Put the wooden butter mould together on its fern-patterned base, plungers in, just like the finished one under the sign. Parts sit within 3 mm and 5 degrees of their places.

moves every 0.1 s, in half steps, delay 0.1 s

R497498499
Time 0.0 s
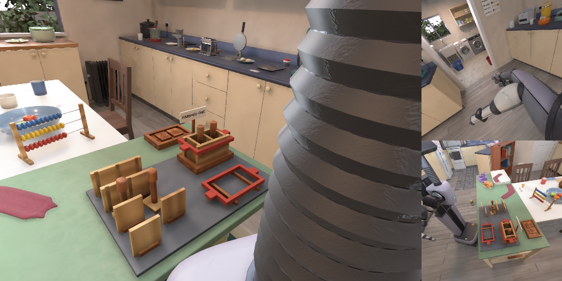C529 R605546379502543590598517490080t513490603i518589604m503590605r489590602e615579306

R498498501
R498496504501498497500
R498490511501496494500
R497484521503492491500
R498478530506488487500
R499472539508484483500
R497466547512480478500
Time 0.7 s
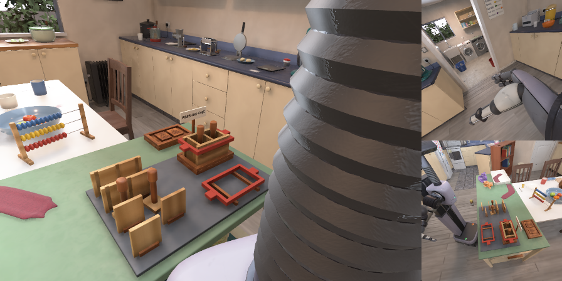C529 R605543383500541591599512495080t513490603i518589604m503590605r489590602e616578307

R496460555513478472500
R495454561514474467500
R492448565514472460500
R490442569516470456500
R484438570519468449500e508470502
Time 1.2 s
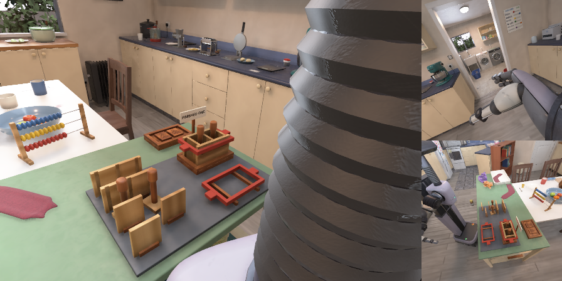C529 R604535394493534594599492511080t513490603i518589604m503590605r489590602e617575307

R481436573520468444500
R475436571520468436500
R468436569522466431500
R459438565524466427500
R452444562525464421500
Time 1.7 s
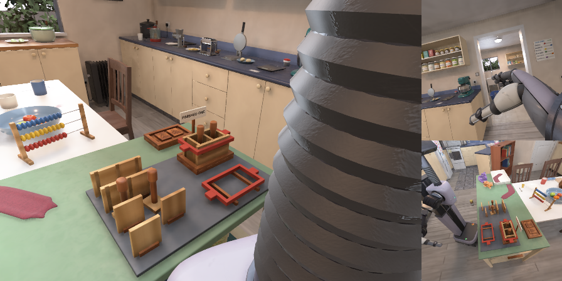C529 R599521411482525595579446530080t513490603i518589604m503590605r489590602e618567310

R444452556527464418500
R438466551527464413500
R432480542527462410500
R428494536527462410500
R425506528529460409500
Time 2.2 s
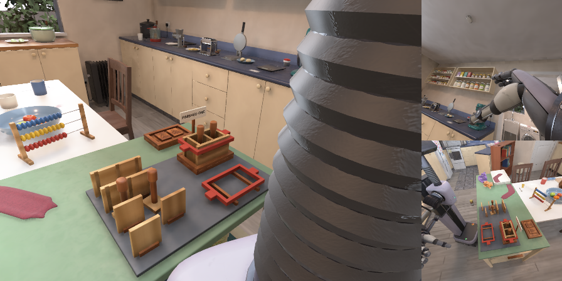C529 R587513422471522593523407529080t513490603i518589604m503590605r489590602e618559314

R421520521528458408500
R420534517525456407500
R421548514521454408500
R424564512515452406500
R432578509509450408500
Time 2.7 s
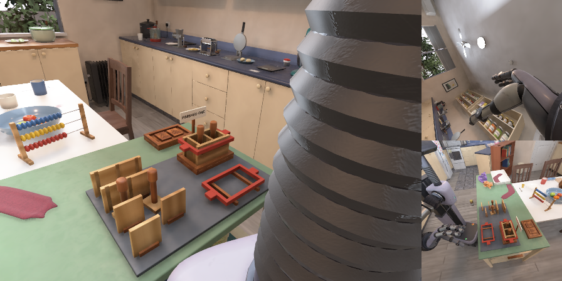C529 R570519427459529587453412507080t513490603i518589604m503590605r489590602e615550321

R443590504501448411500e464458555
R455596496495450415500e461462554
R469602489491450420500e459468554
R482598483486452428500e458472549
R496592479482456433500e458474545
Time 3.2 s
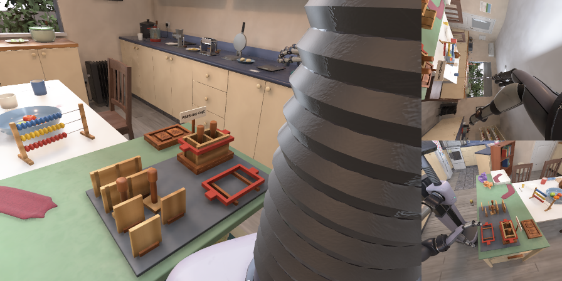C529 R560539426456556571412456480080t513490603i518589604m503590605r489590602e607541332

R505584475479460439500e459480544
R510574472478462445500e460484538
R515564471476466453500e462490537
R516552470478470459500
R517540472480476465500
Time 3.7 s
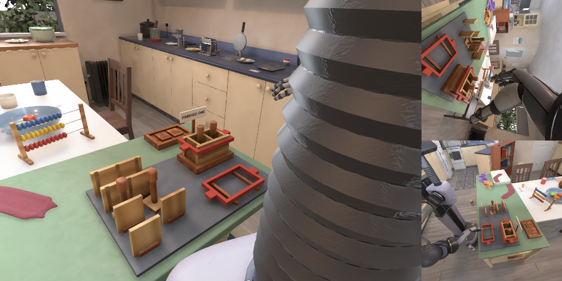C529 R562557421467580549410489458080t513490603i518589604m503590605r489590602e599538340

R515530476481480472500
R513522480485484477500
R509516485487488484500
R505508489491494489500
R503504493
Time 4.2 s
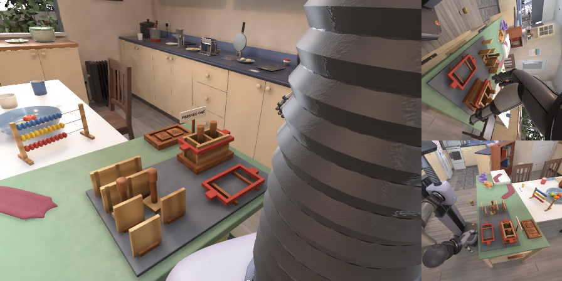C529 R566563416477590536415499447080t513490603i518589604m503590605r489590602e594537343

hold
hold
R498498497
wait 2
B500499501
B499497505
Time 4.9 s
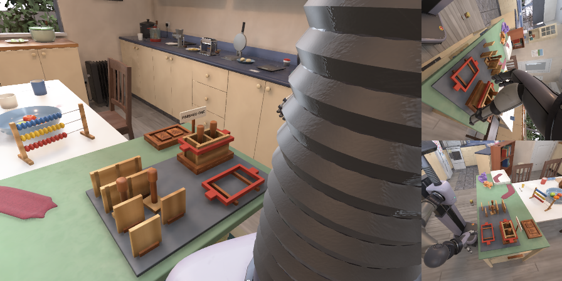C529 R566564415478591534415500447080t513490603i518589604m503590605r489590602e594536343

B498494511
B496490518
B495485524
B494482530
B493479535
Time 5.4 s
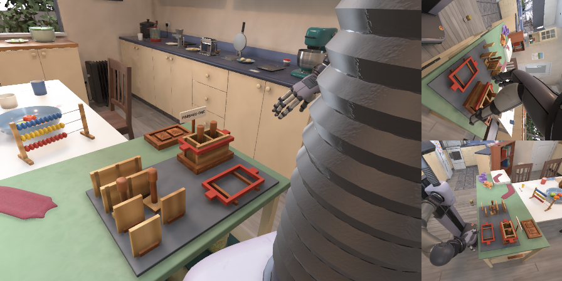C529 R562564418476591533418500443080t513490603i518589604m503590605r489590602e594537347

B492475541
B491471547
B490469552
B489466557
B489463561
